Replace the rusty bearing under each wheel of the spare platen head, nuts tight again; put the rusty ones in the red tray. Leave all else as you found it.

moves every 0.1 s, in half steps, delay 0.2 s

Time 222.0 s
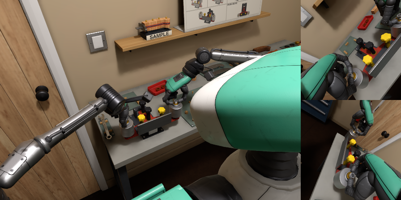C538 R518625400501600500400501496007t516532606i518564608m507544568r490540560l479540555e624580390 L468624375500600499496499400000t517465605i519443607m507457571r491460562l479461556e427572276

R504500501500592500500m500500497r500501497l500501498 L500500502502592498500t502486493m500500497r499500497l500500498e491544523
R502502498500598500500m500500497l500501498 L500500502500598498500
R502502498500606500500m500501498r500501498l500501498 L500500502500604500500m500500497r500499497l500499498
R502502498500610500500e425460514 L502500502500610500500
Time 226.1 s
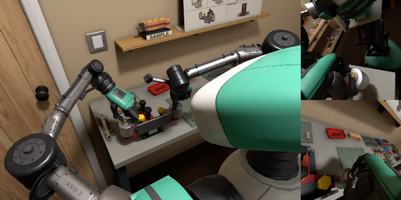C538 R519624399501600500518500598012t518528607i517566608m506544574r491540564l479539558e599565391 L469624376500600500402500522010t517471607i517435608m507457574r490460566l478461559e432583302

R502498500500406500500r500500501e590524490 L498498498500382498500
R500498500500408500500 L498498498500386498500
R500498502500412500500 L498498498502392498500e491480430
R499498504500418500500 L500498498502398500500
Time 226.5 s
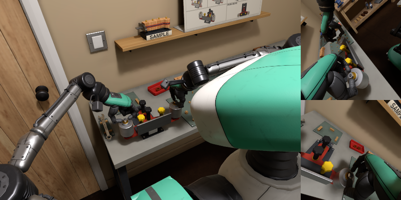C538 R519624400501600500452501588011t518529606i517566608m506544574r490540566l479539559e617570390 L468624376499600499420499440010t517471607i517435608m507457574r490460566l478461559e426581282

R500498502502422502500 L500498498500402500500
R498498502500422502500 L500498498500404498500
R498498502500424500500 L500498498500404498500e508470515
R498498502500420500500 L500500500500398500500
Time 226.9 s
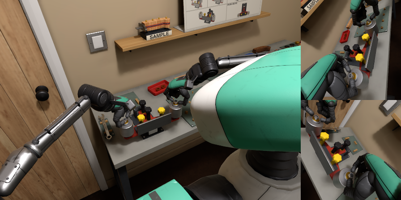C538 R519623400501600500414501552010t518529606i517566608m506544574r490540566l479539559e624575388 L468624375500600499473499404010t517471607i517435608m507457574r490460566l478461559e426578275

R498500502500412500500 L500500500498388500500
R498500502498406500500t500504501i501494500e465520518 L502500498498382500500t500495500i500505500e532454591
R498500502498404500500 L502498498498380502500
R498500500500422502500t500503500i501494499 L500498498498402502500i500505500
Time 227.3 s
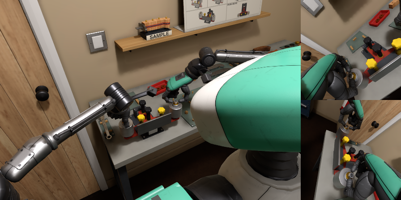C538 R518623400501600500401501485010t518530606i517565608m506544574r490540566l479539559e621581391 L468623375501600500556499417009t517471607i517435608m507457574r490460566l478461559e430569288

R498500498500460502500t500502499i500499499 L500498500498448502500t500503500i500505500
Rt500502500 L500500498498486502500i500505500
R500498498500502500500t500502500 L501500496498502500500i501505500
R502500498500524500500t500498500 L502500498498522500500t501498499i501502499e492496481
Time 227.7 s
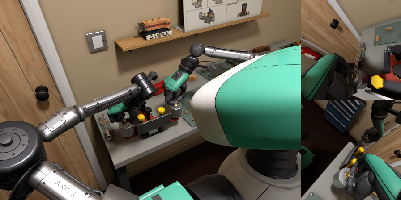C538 R518623400500600499417500444004t518534606i518561608m506544574r490540566l479539559e615583393 L468623375500600501591500458004t517468607i518441608m507457574r490460566l478461559e435565299

R502500500502564500500t500502498i500496498m500500499r500500499l500500499 L502500500500560500500t501493497i501506496m500499498r500499498l501500498
R504498499502592500500t501507496i502492496m500500497r500500497l501500497e554472477 L502500498500586500500t501489495i502509494m500500497r500500497
R504498497500598500500t501510495i502489495 L501498496500592500500t501490495i502510494m500500497r500500497l501500497
R502498498500596502500m500500497r500500497l501501497 L498498498502592500500t500490495i502511494m500500497r500500497e474536426
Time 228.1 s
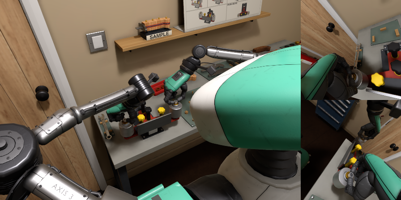C538 R518624400501600500404501472003t518534606i518560607m506544574r490540565l478539559e622581390 L468623375501600500576499435002t518467606i519443608m507456573r490460565l479461558e431568290

R502498498502596502500t501509496i501489495m500500497r500500497l501501497 L498498500502592500500t500490496m500500497r500500497l501500498
R503498496502596502500m500500497 L496496499502592500500i501511495m500500497r500500497l500500498
R503498496500598500500i502490495m500500497r500500497l500500498 L496498501502592498500t500490496m500500497r500500497l500500498
R502498498500600500500m500500497l500500498e448460509 L494498501502594498500e495522479
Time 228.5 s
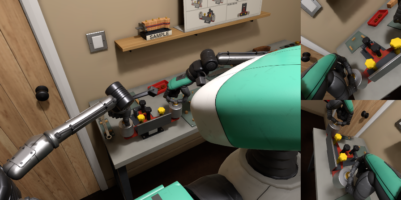C538 R519624400501600500406501534000t518536605i518559607m506544570r490540562l479540555e626576388 L468624375500600499527499404000t519465605i520445607m507457569r490460562l479461556e428573280

R500500498500602500500m500500497r500501497l500500498 L494498501502596498500t500490495m500500497r500499497l500499498
R500500498500604500500e412460510 L494498503504598499500
R498498498500606500500t501509495m500500497r500501498l500501499 L494498503502598498500
R498498500500606500500e397468500 L495498505502598498500i502511493m500499498r500499499l500499499
